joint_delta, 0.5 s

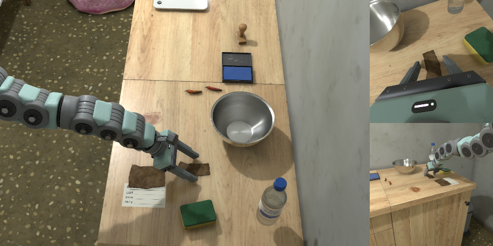R joints 65 7 13 13 23 -12 2, 165 -664 22, 10 -67 -73, -99 -14 0, 70. Torso joints 514. Base. Camera -468 -766 1187, 56 11 -82, 21 -98 1

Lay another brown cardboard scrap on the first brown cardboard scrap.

R499500499497502503496487 B500500500
